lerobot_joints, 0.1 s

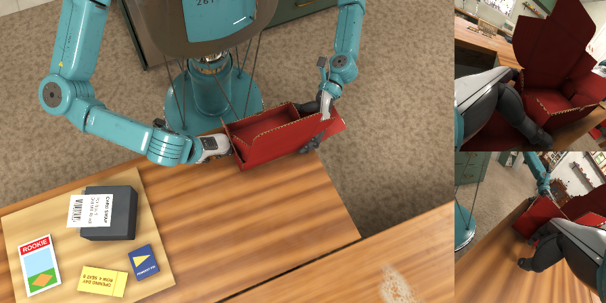R joints 49 41 -48 100 84 -72 -48, 455 -142 30, 0 3 -100, 3 100 3, 23, tips 15 21 124, 15 75 125, 6 44 74. L joints 15 38 -34 102 93 -23 13, 455 76 21, -6 -93 -37, -100 7 -3, 96, tips 13 26 114, 20 -120 115, 4 -112 122. Torso joints 268. Base. Camera 784 -237 930, -34 13 -93, 37 93 -1
{"right_j1.pos": 49.2, "right_j2.pos": 41.2, "right_j3.pos": -48.1, "right_j4.pos": 100.2, "right_j5.pos": 83.9, "right_j6.pos": -72.0, "right_j7.pos": -48.1, "right_grip.pos": 24, "right_thumb_x.pos": 15.4, "right_thumb_y.pos": 21.3, "right_thumb_z.pos": 124.0, "right_index_x.pos": 15.3, "right_index_y.pos": 74.8, "right_index_z.pos": 124.9, "right_middle_x.pos": 6.1, "right_middle_y.pos": 43.8, "right_middle_z.pos": 74.2, "left_j1.pos": 15.1, "left_j2.pos": 37.8, "left_j3.pos": -34.0, "left_j4.pos": 102.5, "left_j5.pos": 92.6, "left_j6.pos": -23.1, "left_j7.pos": 13.3, "left_grip.pos": 100, "left_thumb_x.pos": 12.8, "left_thumb_y.pos": 26.4, "left_thumb_z.pos": 114.2, "left_index_x.pos": 19.6, "left_index_y.pos": -119.8, "left_index_z.pos": 115.1, "left_middle_x.pos": 4.1, "left_middle_y.pos": -112.4, "left_middle_z.pos": 121.5, "t1.pos": 268.1, "forward.pos": 0.0, "left.pos": 0.0, "turn_left.pos": 0.0}

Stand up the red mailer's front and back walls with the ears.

{"right_j1.pos": 49.5, "right_j2.pos": 41.7, "right_j3.pos": -48.3, "right_j4.pos": 100.5, "right_j5.pos": 83.8, "right_j6.pos": -72.7, "right_j7.pos": -48.2, "right_grip.pos": 28, "right_thumb_x.pos": 15.4, "right_thumb_y.pos": 21.2, "right_thumb_z.pos": 124.0, "right_index_x.pos": 14.3, "right_index_y.pos": 81.8, "right_index_z.pos": 125.9, "right_middle_x.pos": 6.1, "right_middle_y.pos": 43.9, "right_middle_z.pos": 74.2, "left_j1.pos": 15.4, "left_j2.pos": 36.9, "left_j3.pos": -35.2, "left_j4.pos": 102.7, "left_j5.pos": 89.5, "left_j6.pos": -21.7, "left_j7.pos": 15.7, "left_grip.pos": 100, "left_thumb_x.pos": 15.0, "left_thumb_y.pos": 26.6, "left_thumb_z.pos": 113.9, "left_index_x.pos": 20.6, "left_index_y.pos": -115.1, "left_index_z.pos": 117.7, "left_middle_x.pos": 4.0, "left_middle_y.pos": -111.3, "left_middle_z.pos": 121.8, "t1.pos": 268.1, "forward.pos": -0.1, "left.pos": 0.0, "turn_left.pos": 0.0}
